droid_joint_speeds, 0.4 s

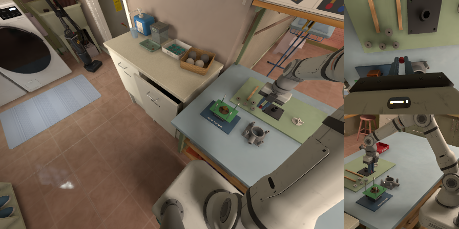R joints -13 27 100 0 53 13, 578 121 96, -1 0 -100, 0 -100 0, 14. Torso joints 489. Base. Camera -26 197 626, 38 37 -85, 69 -72 0

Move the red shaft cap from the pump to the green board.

[0.11, 0.28, -0.05, 0.00, -0.24, -0.11, 0.92, 0.000, 0.000, 0.000, 0.000]
